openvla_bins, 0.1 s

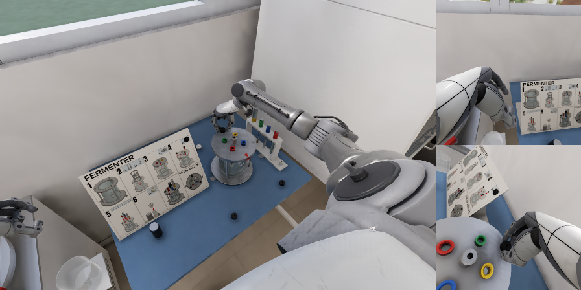R 23 -75 940, -1 67 74, -98 -13 11, 19, tips 16 33 134, 26 69 135, 6 68 135, -11 44 69. L -438 175 507, 39 24 89, 72 52 -46, 18, tips 16 -27 122, 18 -75 123, 7 -47 80, -11 -43 71. Base. Head -34 48. Camera 1618, 0 -67 -75

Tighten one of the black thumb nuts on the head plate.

128 129 128 128 149 150 8 128 128 128 128 128 128 128 128 128 128 128 128 128 128 128 128 128 128 43 128 128 128 128 128 128 128 128 128 128 128 128 128 128 128 128 128
